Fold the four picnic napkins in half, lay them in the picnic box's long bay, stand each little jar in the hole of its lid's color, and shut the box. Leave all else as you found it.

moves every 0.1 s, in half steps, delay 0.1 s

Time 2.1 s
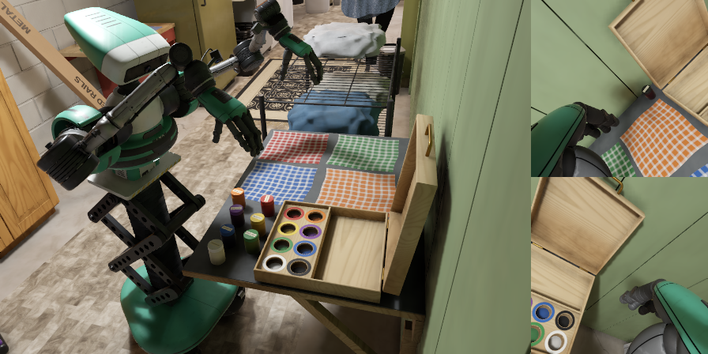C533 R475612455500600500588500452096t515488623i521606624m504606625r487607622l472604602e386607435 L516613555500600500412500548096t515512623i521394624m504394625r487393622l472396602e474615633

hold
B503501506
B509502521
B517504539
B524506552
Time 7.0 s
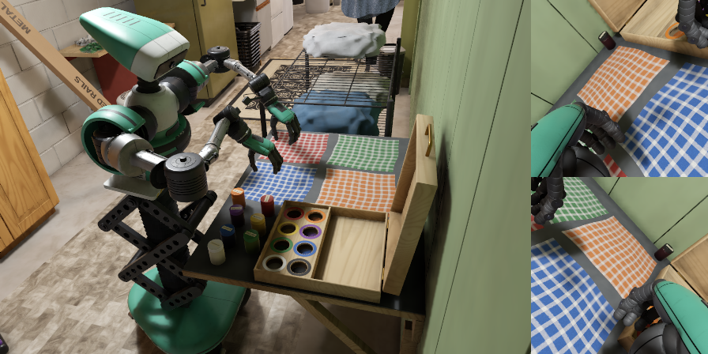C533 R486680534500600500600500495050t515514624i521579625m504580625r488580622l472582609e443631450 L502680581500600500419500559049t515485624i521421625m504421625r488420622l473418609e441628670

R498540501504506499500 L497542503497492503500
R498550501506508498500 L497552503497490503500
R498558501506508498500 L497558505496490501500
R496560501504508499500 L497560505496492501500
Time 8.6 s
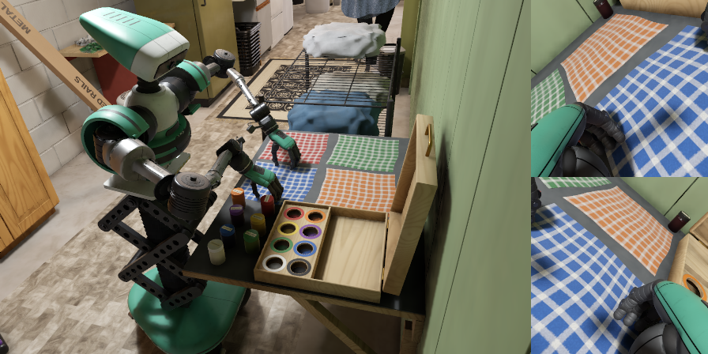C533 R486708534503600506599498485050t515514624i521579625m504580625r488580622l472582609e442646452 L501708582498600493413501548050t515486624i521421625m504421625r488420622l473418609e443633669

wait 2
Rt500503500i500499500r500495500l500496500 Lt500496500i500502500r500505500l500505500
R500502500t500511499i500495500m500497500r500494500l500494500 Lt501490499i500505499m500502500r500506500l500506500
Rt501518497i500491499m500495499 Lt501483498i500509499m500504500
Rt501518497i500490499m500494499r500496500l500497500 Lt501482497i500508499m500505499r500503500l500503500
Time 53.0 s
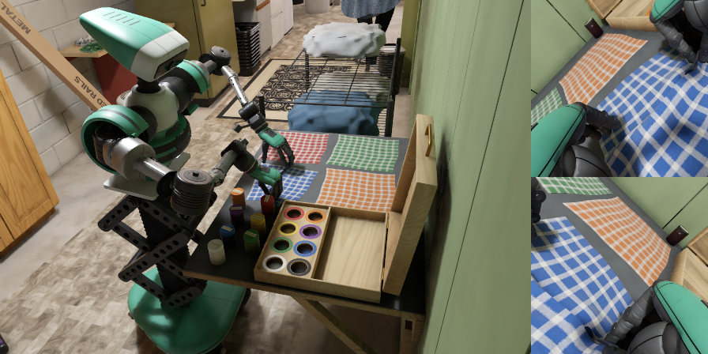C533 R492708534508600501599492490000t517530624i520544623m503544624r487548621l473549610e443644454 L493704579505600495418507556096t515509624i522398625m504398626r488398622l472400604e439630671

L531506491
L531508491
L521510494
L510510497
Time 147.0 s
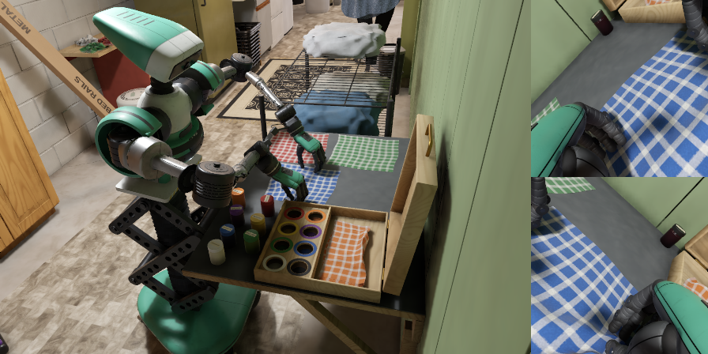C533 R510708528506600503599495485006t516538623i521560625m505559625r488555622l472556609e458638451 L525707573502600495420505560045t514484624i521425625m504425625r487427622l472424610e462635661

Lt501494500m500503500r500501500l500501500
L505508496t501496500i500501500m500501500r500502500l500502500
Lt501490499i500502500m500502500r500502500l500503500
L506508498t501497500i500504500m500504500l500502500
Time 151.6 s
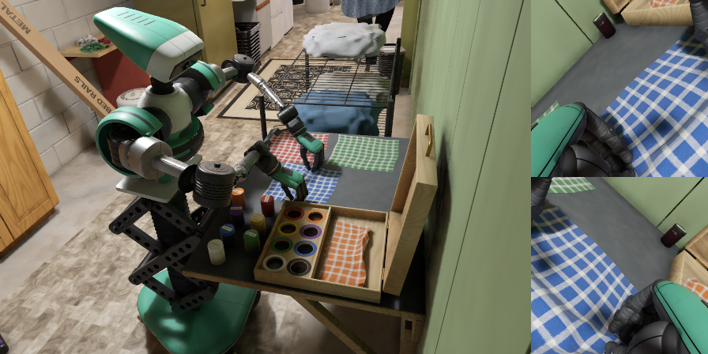C533 R510708528505600503599495485009t516536624i521560625m505560625r488555622l472556609e458638451 L527707572503600493420506560004t515468624i521448625m504450625r487453622l472451610e464636660

R500490500t500498500i500501500m500501500r500502500l500503500 L500488500i500497501m500497501r500495500l499496500
R500496500t500497500i500502500m500502500r500506500l500506500 Lt500498500i500495500m500494500r500490501l499493500
Rt500492500i500506500m500507500r500511499l499511500 L498500501t500503501i500487501m500489500r500486500l500483500
Rt500496500i500502500m500503500r500507500l500507500 L499500502t500498501i500494500m500493500r500493499l500490500
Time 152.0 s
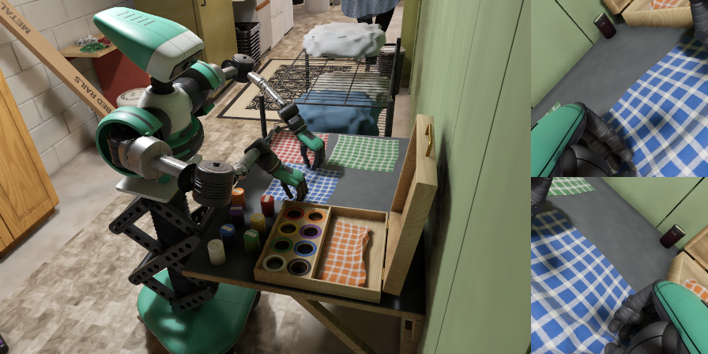C533 R510706528504600503599496485011t515534624i521561625m504561625r488557622l472559609e458637451 L527705572502600495420505560007t515468624i521446626m504447625r487449622l472448609e464636660

Rt500493500i500506500m500506500r500509500l501508500 L497500503t500504500i500492500m500490500r501493499l501492500
Rt500497500i500503500m500502500r500504500l501504500 Lt500499500i500499500m500496500r500496500
R500500500t500494500i500506500m500505500r500506500l500506500 L498500501t500506500i500493500m500492500r500491500l501492500
Rt500498500i500502500m500502500r500502500l500502500 L498502501t500502500i500498500m500498500r500496500l500497500
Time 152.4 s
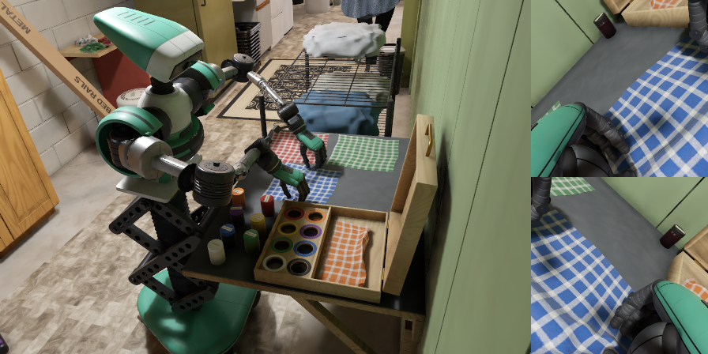C533 R510706528504600503599496485025t515527624i521567625m504567625r487568622l473569609e458637451 L527705572502600495420505560019t515470624i521436626m504436625r488438621l472436610e463636660

R500504500t500497500i500503500m500503500r500503500l500503500 L498504501t500507500i500494500m500494500r500493500l500493500
R500506500 L498506501t500507500i500493500m500493500r500493500l500493500
R500508500 L500508500m500494500
R500510500 L500510500t500504500
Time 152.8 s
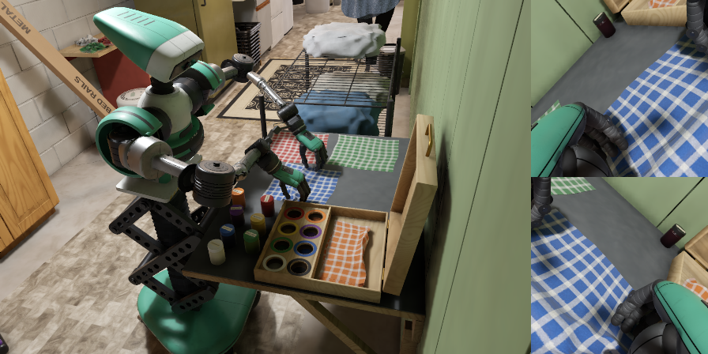C533 R510707528504600503599496485031t515524624i521570625m504570625r487571622l472573609e458637451 L527706572502600494420505560031t515476625i521430626m504430625r487430622l472428610e463636660

R500510500 L500510500
R500506500 L498508501
R498506501t500500501
R500506500 L500506500501500502500
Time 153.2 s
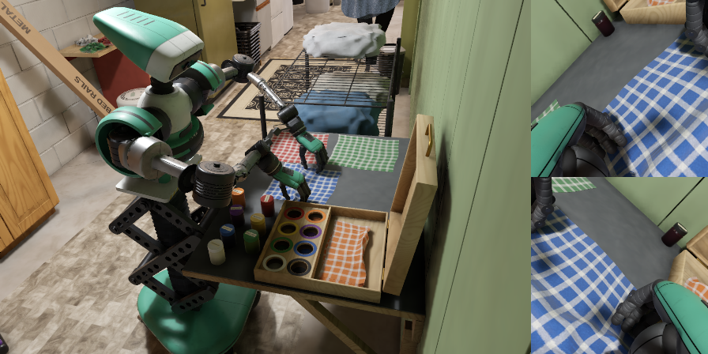C533 R510708528504600503599496485032t515523624i521571625m504570625r487571622l472573609e458638451 L527707572502600494420505560037t515479624i521427626m504427625r487427621l472425610e464636660

Rt500499501
hold
Lt501500500i500501500r500502500l500501500
Li500502500m500501500r500501500
L502506499t501498500i500503500m500503500r500502500
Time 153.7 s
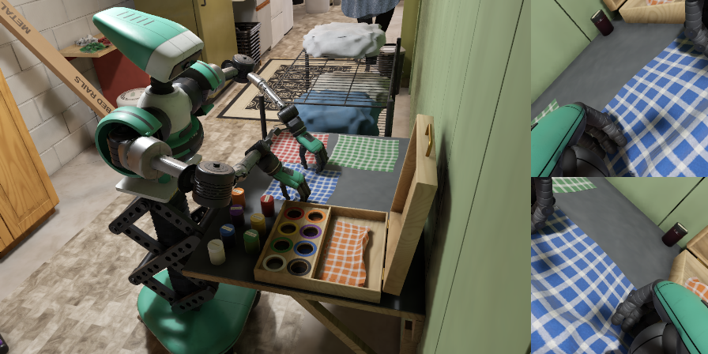C533 R510708528504600503599497485032t515524624i521571625m504570625r487571622l472573609e458638451 L527707572501600495420504560037t514479624i521427626m504427625r487427621l472425610e464636660

Rt501498500 Lt501493499i500504499m500501500r500505500l500505500
L504506499t502485497i500507498m500503499l500506500
L506506498t502478495i500510498m500504499r500504500
Rt501498501
L504502499499500498500t501488497i500506499m500504499r500503500l500503500
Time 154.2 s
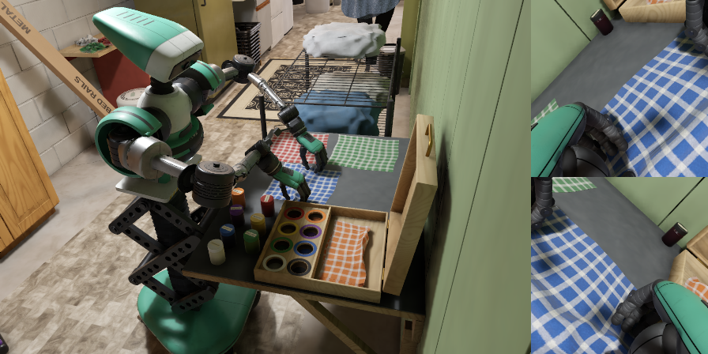C533 R510708528504600503599497485032t515523624i521571625m504570625r487571622l472573609e458638451 L527708572501600495420504560019t516467622i521435624m504431624r487433621l472431610e464637659

L504502499t501494499i500504499m500505500r500504500l500504500
Li500504499r500504500l500504500
L504500499t500497500m500504500r500504500l500504499
Lt500497499i500504499m500504499r500503500l500503499e504494499
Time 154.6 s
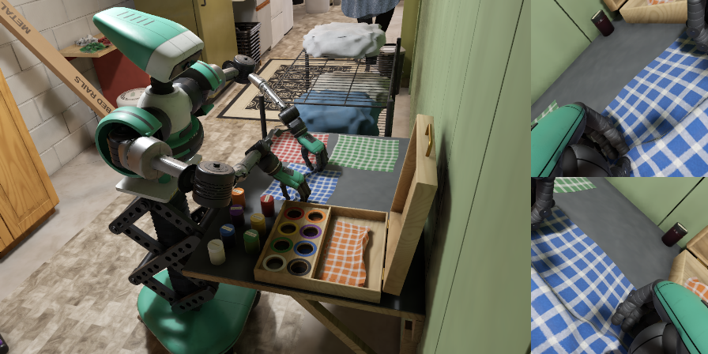C533 R510708528504600503599497485032t515523625i521571625m504570625r487571622l472573609e458638451 L528708572502600495420505560003t517456620i521441623m504435624r487437621l472435610e465637659

L504502499t500496499m500504499r500503500l500503500
Rt501498500 Li499505499l500502500
L503500497498500501500t500496499m500502500r500502500
L503500497t500495498i499506499m500502500r500502500l500502500
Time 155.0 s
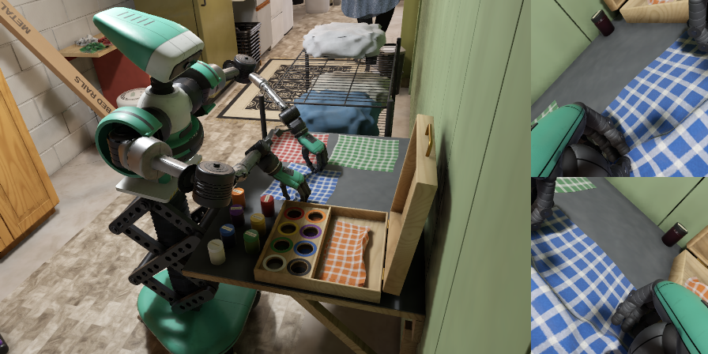C533 R510708528504600503599497485032t515523625i521571625m504570625r487571622l472573609e458638451 L528708571502600495420505560000t517455620i521441624m504439623r487440621l472438609e465636659

L504502499t500494498i500507498m500502500
L504502499m500502500r500502500l500502500
Lt500496499i500506499
Lt500498500i500505499
Lt499500501i500503500m500500501r500501500l500501500
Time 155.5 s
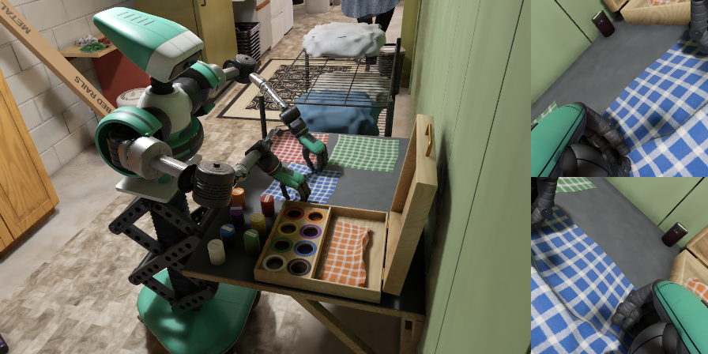C533 R510708528504600503599497485032t515523624i521571625m504570625r487571622l472573609e458638451 L529708571502600494420505560000t517456621i521442624m504442624r487443621l472441609e466636658

Rt501498501 Lt499503502i500502500m500499501r500501500l500502500
R498502501 L502498499t499504502i500501500r500502500
R498498501 L502494499
R500492500 L502488499t499504501i500499500r500499500l500499500
R500488500t500496500i500501500m500502500r500501500l500501500 L500486500t499506501i500497500m500498501r500495500l500495500
